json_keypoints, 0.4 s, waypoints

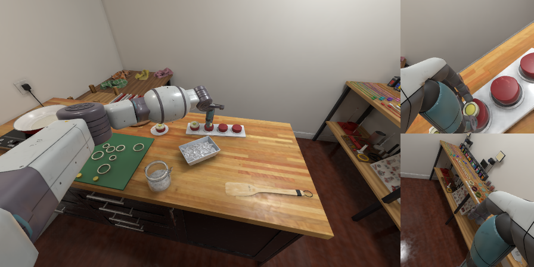R 422 -585 1307, 0 0 -100, 69 -72 0, 119, tips 21 -14 152, 30 130 154, 6 130 155. L 890 115 960, -1 0 -100, -100 3 1, 24, tips 22 -33 153, 30 -80 155, 6 -74 154. Base. Head 12 41. Camera 149 17 1525, 74 15 -66, 20 -98 0
{"right": {"points": [422.2, -584.8, 1427.1, 374.2, -534.4, 1307.2, 470.1, -635.0, 1307.1], "thumb": [21.3, -13.6, 151.9], "index": [29.9, 129.6, 153.6], "middle": [5.8, 130.3, 154.5]}, "left": {"points": [890.4, 115.1, 1080.2, 867.9, 115.5, 960.3, 911.5, 114.2, 960.0], "thumb": [21.6, -33.1, 153.0], "index": [30.1, -80.4, 154.7], "middle": [6.3, -73.7, 153.6]}, "base": [0.0, 0.0, 0.000], "head": [0.202, 0.720]}

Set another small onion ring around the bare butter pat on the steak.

{"right": {"points": [422.0, -584.9, 1427.2, 374.0, -534.5, 1307.2, 470.0, -635.1, 1307.1], "thumb": [21.2, -13.5, 151.9]}, "left": {"points": [890.3, 115.3, 1079.6, 868.4, 115.5, 959.7, 910.5, 114.2, 959.5], "index": [30.1, -80.5, 154.7], "middle": [5.9, -73.1, 153.6]}, "base": [0.0, 0.2, 0.000]}
